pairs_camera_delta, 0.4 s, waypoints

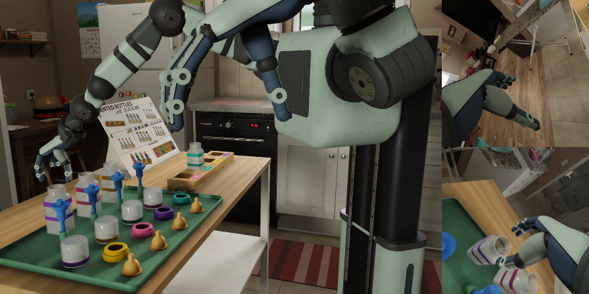R -419 77 983, 2 97 23, -97 -3 22, 58, tips 12 4 105, 20 74 105, 6 74 106, -9 34 55. L 8 -29 337, 1 97 23, 96 -7 26, 81, tips 13 10 103, 18 -89 104, 3 -90 105, -11 -90 102. Base. Camera 442, -1 -97 -23

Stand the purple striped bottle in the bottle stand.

R: position x=+1 y=+22 z=+5 grip=-10 thumb thumb_x=+0 thumb_y=+5 thumb_z=+0 index index_x=-1 index_y=-5 index_z=+0 middle middle_x=+0 middle_y=-5 middle_z=+0 ring ring_x=+0 ring_y=+0 ring_z=+0 | L: position x=+0 y=+0 z=+0 rotation rx=+0.0 ry=+0.0 rz=+0.0 | base forward=+0 left=+0 turn_left=+0.0
